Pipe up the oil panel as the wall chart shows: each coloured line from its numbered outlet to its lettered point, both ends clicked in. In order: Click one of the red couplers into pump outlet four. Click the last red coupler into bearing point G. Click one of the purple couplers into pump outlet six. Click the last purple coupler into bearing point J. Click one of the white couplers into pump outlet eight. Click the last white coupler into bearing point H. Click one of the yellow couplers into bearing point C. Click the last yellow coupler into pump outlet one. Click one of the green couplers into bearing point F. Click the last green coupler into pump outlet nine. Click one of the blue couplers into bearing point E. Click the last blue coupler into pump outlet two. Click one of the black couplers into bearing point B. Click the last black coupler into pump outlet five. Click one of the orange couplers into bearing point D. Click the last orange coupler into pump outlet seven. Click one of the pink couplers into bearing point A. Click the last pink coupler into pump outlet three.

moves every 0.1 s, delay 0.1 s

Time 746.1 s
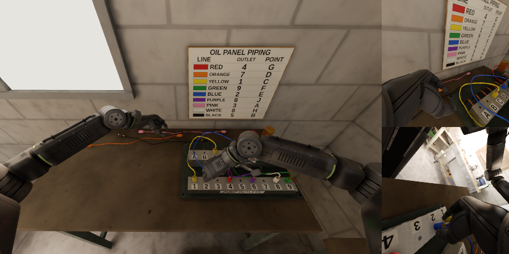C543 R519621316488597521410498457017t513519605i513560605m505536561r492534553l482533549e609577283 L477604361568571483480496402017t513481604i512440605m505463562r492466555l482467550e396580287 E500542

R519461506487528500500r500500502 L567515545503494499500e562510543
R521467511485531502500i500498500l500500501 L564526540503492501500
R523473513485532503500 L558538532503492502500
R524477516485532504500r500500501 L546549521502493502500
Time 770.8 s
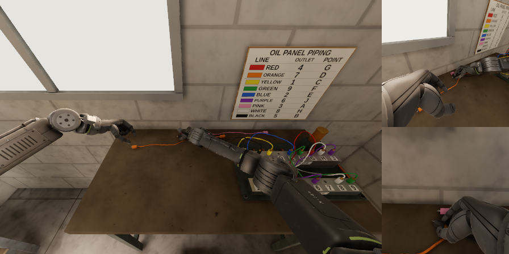C543 R487641384440578519531500595006t513526603i513553604m505537562r492534554l482533549e560595301 L442600344561577480477493403017t513481604i513440605m505464562r492466556l482467550e377570262 E500542

R501504499i500501500
hold
R501503499500500500500i499501500
hold
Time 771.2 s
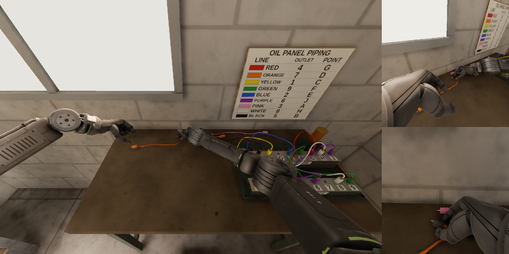C542 R487642385440578519531500595010t514523604i513556605m505537563r492534555l482533550e559595301 L441600344561577480477493403017t513481604i513440605m505464562r492466556l482467550e377570263 E500542

Rt498498501
hold
Ri499502501
Rt498501500i499500500
Rt499505500i500496500
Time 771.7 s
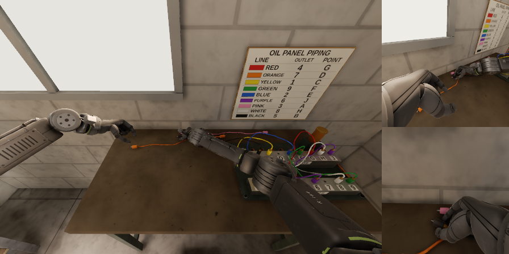C542 R487642385440578519531500595010t514523605i513555605m505537563r492534555l482533550e559595301 L441600344561577480477493403017t513481604i513440605m505464562r492466556l482467550e377570263 E500542

hold
Rt499505500i500495500
Rt498506500i500495500
Rt498501500i500494500
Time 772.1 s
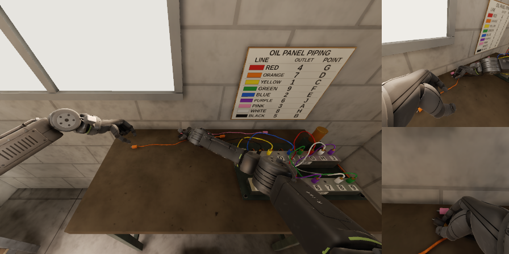C542 R487641385440578520531499595006t514527605i513554606m505537563r492534555l482533550e559595301 L441600344561577480477493403017t513481604i513440605m505464562r492466556l482467550e377570263 E500542

Rt499505498i501495498l500500499
R500504498t499509496i501491496m500500498r500500498l500500498
Rt500514495i502487495m500500497l501500498
Rt500513496i502488496r500500497l501500498
